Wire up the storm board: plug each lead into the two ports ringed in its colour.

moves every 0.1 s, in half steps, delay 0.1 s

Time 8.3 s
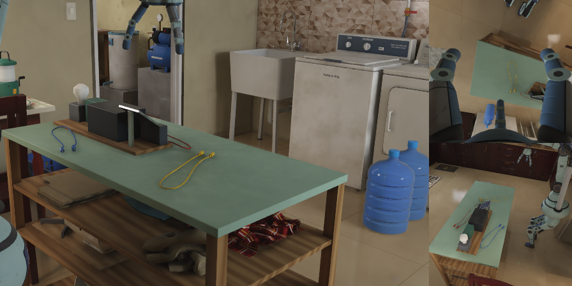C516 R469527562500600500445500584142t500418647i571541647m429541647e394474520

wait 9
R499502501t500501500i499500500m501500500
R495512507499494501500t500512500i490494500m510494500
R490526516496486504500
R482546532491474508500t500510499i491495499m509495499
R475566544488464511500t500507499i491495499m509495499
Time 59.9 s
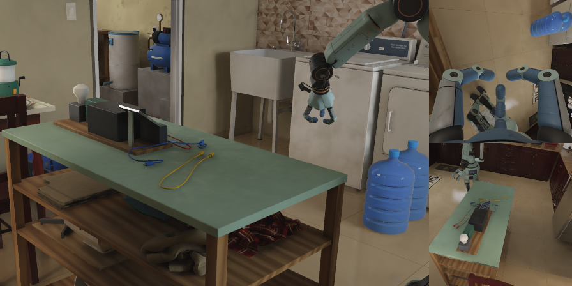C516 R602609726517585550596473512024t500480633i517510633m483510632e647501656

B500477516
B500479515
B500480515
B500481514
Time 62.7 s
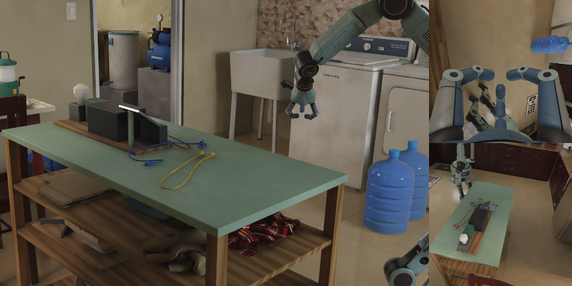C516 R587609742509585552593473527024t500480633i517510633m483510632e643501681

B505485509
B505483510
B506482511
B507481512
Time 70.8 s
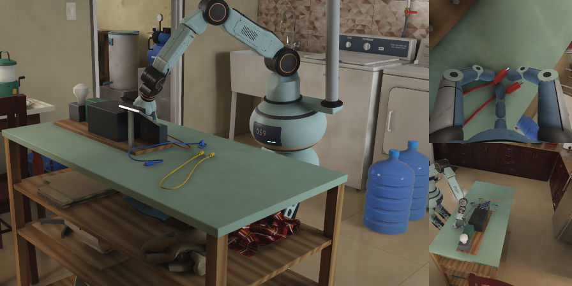C516 R425634789472585545551474582023t500480633i517510633m484510632e499516776

hold
hold
R499504501501500501500t500505500i496497500m503498501
hold
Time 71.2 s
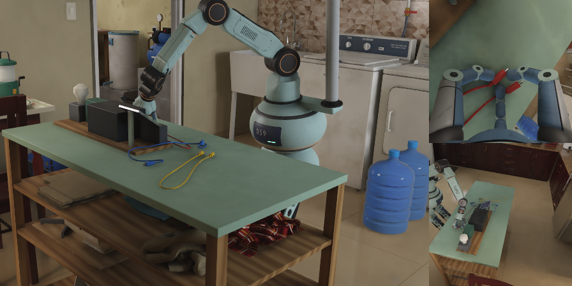C516 R425634789472585544551474582023t500480633i517510633m484510632e499516776

Rt500505500i496497500m503498501
Rt500504500i496498500m503497500
Rt500501500i499500500m501498500
Rt500501499i496498498m503498498
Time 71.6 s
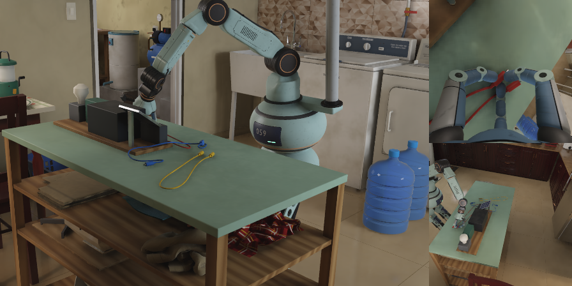C516 R425634789472585545551474582014t500486633i513508633m487508633e499516776

Rt500503498i494497497m505497497
R500498497
R502488496t500503498i496497498
R505474490t500504498i497498499m505495497
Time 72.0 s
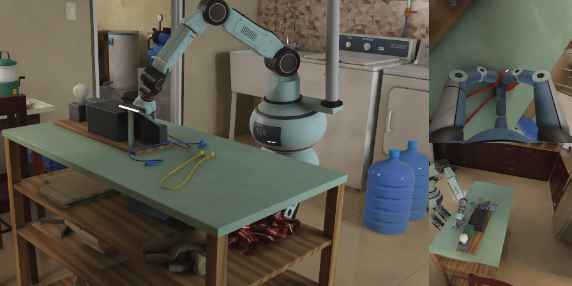C516 R425633789472585545551474582010t500486633i509505630m488509632e499516776

R511464485m504496498
R511466485t500503498i499500500
R508472488
R503484492
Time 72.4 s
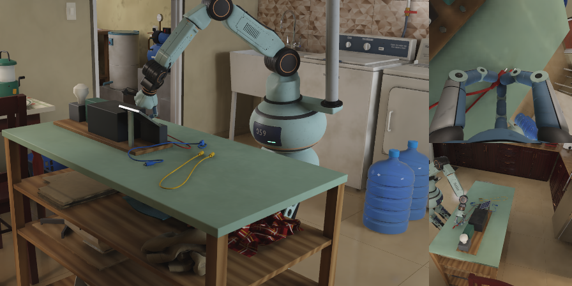C516 R427626786472585545551474582008t500486633i507504630m489509633e502511776

R502496496
hold
hold
hold
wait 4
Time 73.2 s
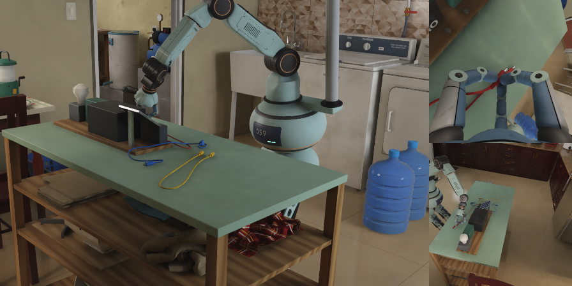C516 R427625786472585545551474582008t500486633i507504630m489509633e504510776

hold
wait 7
R499492499501490499500t500504497i500499499m503495496
R499484496503476500500i499498499m504495496
R499474493506460500500
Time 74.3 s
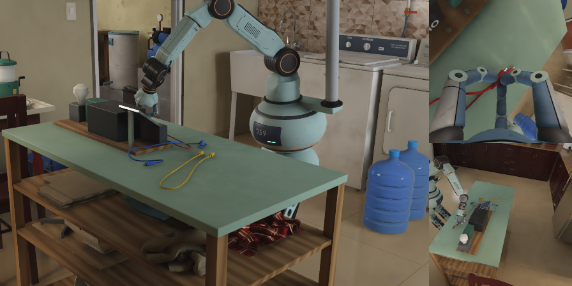C516 R427624785471585544549473583008t500486633i507504629m489509633e504510776

R496464490507444499500i499499500
R497456484510430499500t500505497m505494496
R497452476511420501500i499500500m505494495
R495446467513412502500t500506496i498500499m506493494
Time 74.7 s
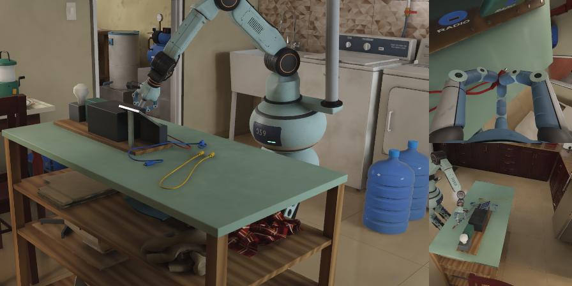C516 R426617783454583533511468594008t500486633i507503629m489509633e511501778

R492442461510408505500i498499499
R495444449487430506500
R497450439463456503500i499499500
R493454432470444505500
